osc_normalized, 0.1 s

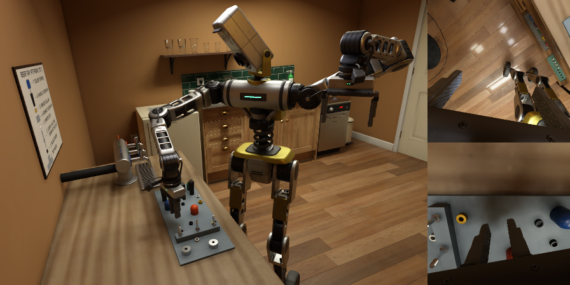R 501 -158 57, 0 0 -100, -44 -90 0, 27. L 331 374 423, 0 0 -100, 0 -100 0, 110. Base. Camera 1164 416 641, -81 -48 -34, -49 87 -5

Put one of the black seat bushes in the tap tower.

[-0.151, -0.067, 0.034, 0.000, -0.005, 0.045, 0.51, 0.000, 0.000, 0.000, 0.000, 0.000, 0.000, -1.00, 0.000, 0.000, 0.000]
